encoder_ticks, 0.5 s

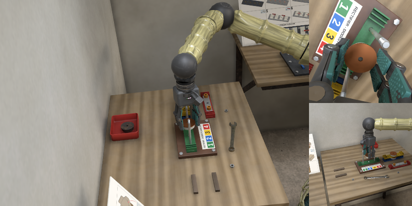R joints 115 39 78 98 -71 -91 -35, 751 -137 93, 1 0 -100, 100 4 1, 50. Torso joints 431. Camera 1057 947 951, -14 -82 -56, -96 24 -11
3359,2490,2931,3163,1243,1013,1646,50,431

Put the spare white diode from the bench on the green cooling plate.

3340,2496,2908,3183,1222,1049,1653,41,431
